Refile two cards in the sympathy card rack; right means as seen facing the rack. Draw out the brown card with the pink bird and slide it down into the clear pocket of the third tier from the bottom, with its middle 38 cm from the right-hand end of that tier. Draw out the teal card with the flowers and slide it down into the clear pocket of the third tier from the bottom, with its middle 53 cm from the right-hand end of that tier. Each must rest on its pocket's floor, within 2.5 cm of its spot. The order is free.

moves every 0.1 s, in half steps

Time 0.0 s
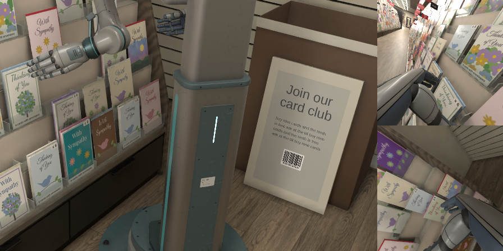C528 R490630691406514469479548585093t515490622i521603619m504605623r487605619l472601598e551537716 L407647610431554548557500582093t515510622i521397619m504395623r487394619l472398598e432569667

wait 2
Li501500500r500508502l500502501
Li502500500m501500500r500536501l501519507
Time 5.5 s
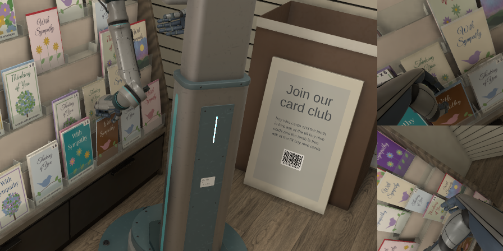C528 R490630691406514469479548585093t515490622i521603619m504605623r487605619l472601598e551537716 L449716662498595532585518451021t515470622i524435623m506435623r491468578l481468570e450598656

L498514500495500491500
hold
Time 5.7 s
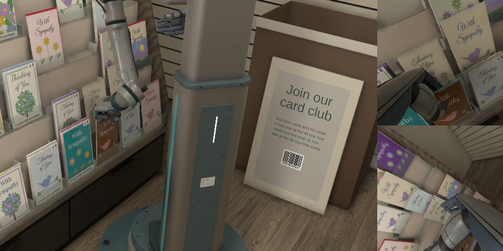C528 R490630691406514469479548585093t515490622i521603619m504605623r487605619l472601598e551537716 L449717662501595531585515450021t515470622i524435623m506435623r491468578l481468570e448598656

L500500500
hold
Lt500498500i499501500m499500500
Lt501488499i498506499m497507500
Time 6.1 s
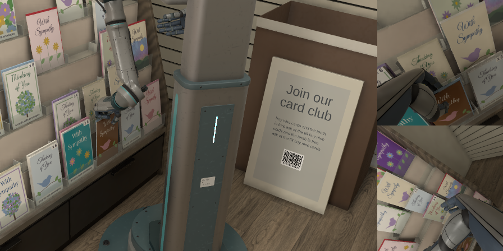C528 R490630691406514469479548585093t515490622i521603619m504605623r487605619l472601598e551537716 L449717662501595531585515450020t515470622i524435623m506435623r491468578l481468570e448598656

hold
Li499506499m499507500
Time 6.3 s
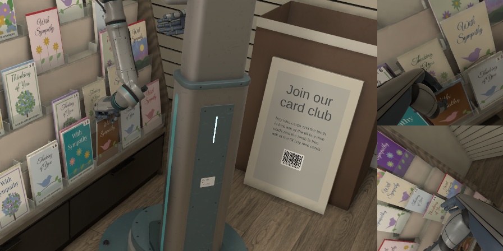C528 R490630691406514469479548585093t515490622i521603619m504605623r487605619l472601598e551537716 L449717662501595531585515450008t516462622i522439622m504440623r491468578l481468570e448598656

Li499506499m500507499
Li499506499
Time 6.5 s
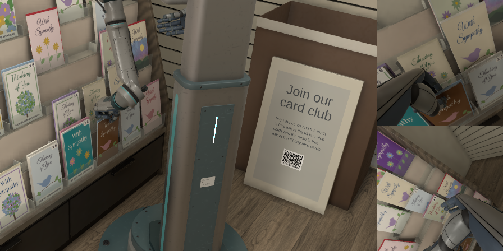C528 R490630691406514469479548585093t515490622i521603619m504605623r487605619l472601598e551537716 L449717662501595531585515450002t516459621i522442622m504443623r491468578l481468570e448598656

Lt500498500i499506499m500506498
Lt500496499i499506498m501507497
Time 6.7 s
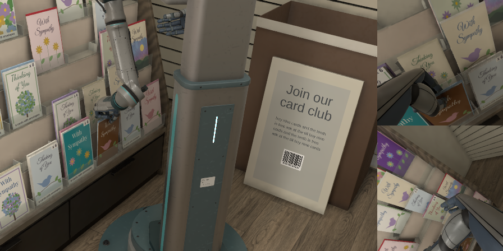C528 R490630691406514469479548585093t515490622i521603619m504605623r487605619l472601598e551537716 L449717662501595531585515450001t516460622i521443621m504444623r491468578l481468570e448598656

Lt500494499i499508498m501508496
Lt500491497i500509497m501509495
